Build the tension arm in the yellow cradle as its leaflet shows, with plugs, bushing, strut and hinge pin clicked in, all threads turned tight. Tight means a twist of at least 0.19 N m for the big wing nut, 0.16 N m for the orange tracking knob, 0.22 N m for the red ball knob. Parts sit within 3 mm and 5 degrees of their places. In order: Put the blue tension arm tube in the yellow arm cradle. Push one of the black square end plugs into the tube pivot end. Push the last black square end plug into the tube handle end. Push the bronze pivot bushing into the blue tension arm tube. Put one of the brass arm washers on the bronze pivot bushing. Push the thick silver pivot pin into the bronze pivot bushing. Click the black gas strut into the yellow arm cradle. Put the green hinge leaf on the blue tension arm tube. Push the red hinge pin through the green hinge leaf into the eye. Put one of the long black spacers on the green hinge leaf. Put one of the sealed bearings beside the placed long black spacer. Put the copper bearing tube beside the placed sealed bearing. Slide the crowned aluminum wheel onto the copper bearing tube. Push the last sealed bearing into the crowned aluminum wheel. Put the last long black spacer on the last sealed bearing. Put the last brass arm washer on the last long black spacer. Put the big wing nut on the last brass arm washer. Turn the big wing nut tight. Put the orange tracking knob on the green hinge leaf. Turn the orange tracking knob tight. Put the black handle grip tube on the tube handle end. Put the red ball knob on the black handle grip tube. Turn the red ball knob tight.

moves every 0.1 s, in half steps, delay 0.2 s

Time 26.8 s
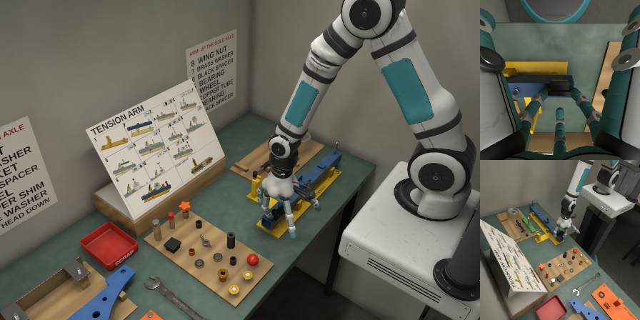C538 R532713468500600500400500505119t500381627i617462625m516520652r466548652l476490652e565556447

R475500524
R481504518
R488508512
R492510508
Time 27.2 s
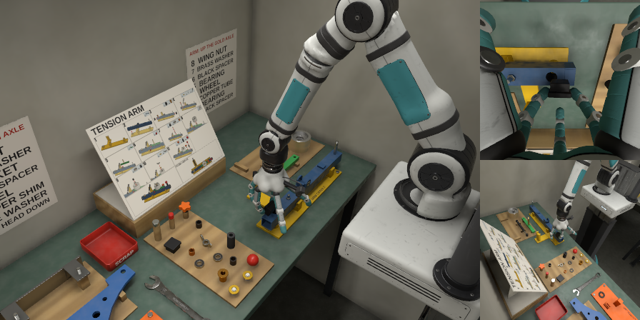C538 R526713473500600500400500505119t500381627i617462625m516520652r466548652l476490652e563558449

R496508505
R499504502
R502500501
R502490501
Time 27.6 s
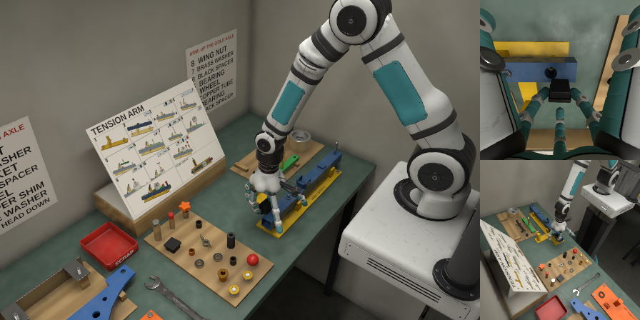C538 R524715475500600500400500505119t500381627i617462625m515520652r466548652l476490652e561560451

R502480501
R501472503
R501470503
R502476501
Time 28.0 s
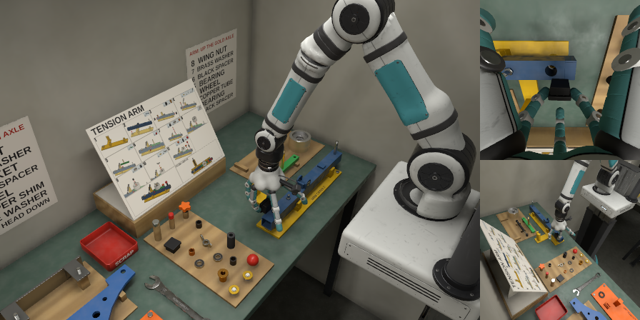C538 R524712475500600500400500505119t500381627i617462625m515520652r466548652l476490652e562559450

R502482501
R502490501
hold
hold
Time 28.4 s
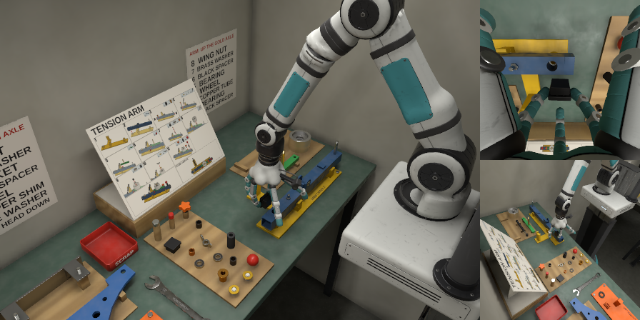C538 R523708475500600500400500505119t500381627i617462625m515520652r466548652l476490652e565556448

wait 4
Rr508489499
Rr511485499
Rr511485498
Rr510487498
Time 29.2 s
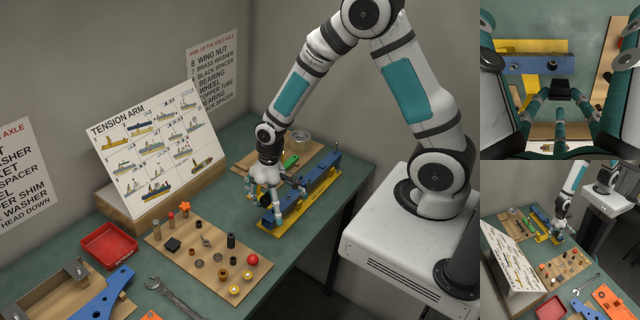C538 R523708475500600500400500505117t500381627i617462625m515520652r467545652l476490652e565556448

Rr509488497
Rr508489497
Rr507489497
hold
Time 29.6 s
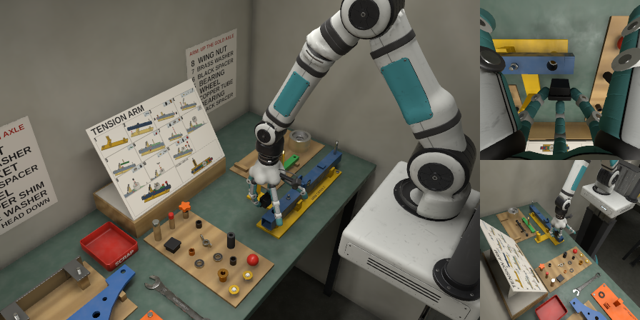C538 R523708475500600500400500505103t500381627i617462625m515520652r481527650l476490652e565556448

hold
hold
R502498496500486500500
R502498490500468500500
